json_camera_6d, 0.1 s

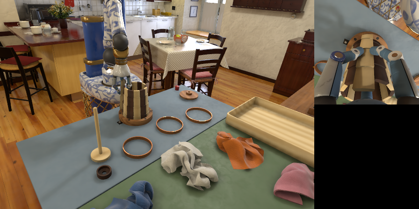R -183 -72 1052, -5 87 49, 78 -27 57, 16, tips 0 -16 148, 15 7 147, -13 8 148. Base. Camera 598, 4 -87 -49
{"arm": {"position": [-0.183, -0.072, 1.052], "rotation": [-0.629, -0.405, 0.664, 0.776, -0.273, 0.568], "gripper": 0.016, "thumb": [0.000, -0.016, 0.148], "index": [0.015, 0.007, 0.147], "middle": [-0.013, 0.008, 0.148]}, "base": [0.000, 0.000, 0.000]}

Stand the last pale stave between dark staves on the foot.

{"arm": {"position": [-0.183, -0.072, 1.052], "rotation": [-0.629, -0.398, 0.668, 0.776, -0.271, 0.570], "gripper": 0.001, "thumb": [0.000, -0.011, 0.146], "index": [0.007, 0.011, 0.145], "middle": [0.003, -0.002, 0.139]}, "base": [0.000, 0.000, 0.000]}
